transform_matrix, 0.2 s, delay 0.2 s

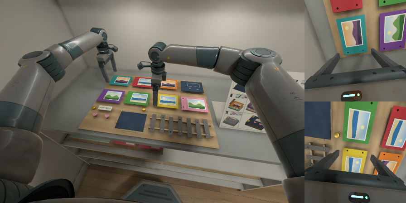R 621 59 58, 1 0 -100, 100 0 1, 128. L 777 410 62, 0 0 -100, -100 0 0, 128. Base. Head 9 47. Camera 135 14 529, 67 10 -73, 15 -99 0
right matrix: 0.000 1.000 0.005 0.621 1.000 0.000 -0.005 0.059 -0.005 0.005 -1.000 0.058; gripper: 0.128
left matrix: 0.000 -1.000 -0.001 0.777 -1.000 0.000 -0.003 0.410 0.003 0.001 -1.000 0.062; gripper: 0.128
base: 0.000 0.000 0.000
head: 0.150 0.819

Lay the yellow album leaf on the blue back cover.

right matrix: -0.001 1.000 0.005 0.620 1.000 0.001 -0.005 0.060 -0.005 0.005 -1.000 0.032
left matrix: 0.000 -1.000 -0.001 0.778 -1.000 0.000 -0.003 0.410 0.003 0.001 -1.000 0.061
